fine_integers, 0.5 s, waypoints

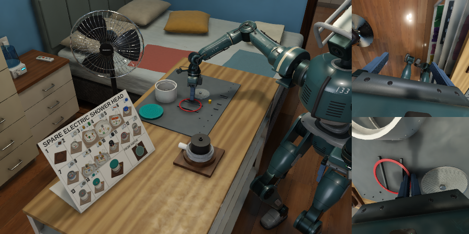R 284 -597 827, 20 18 -96, -73 -63 -27, 6. L 436 276 1037, 1 0 -100, 22 -98 0, 110. Base. Camera 1212 490 1802, -47 -63 -61, -80 60 0
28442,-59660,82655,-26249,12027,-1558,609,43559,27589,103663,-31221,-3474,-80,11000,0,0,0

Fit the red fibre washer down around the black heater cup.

29241,-58551,85247,-26269,11970,-1558,589,43572,27572,103637,-31220,-3474,-80,11000,-2,3,0
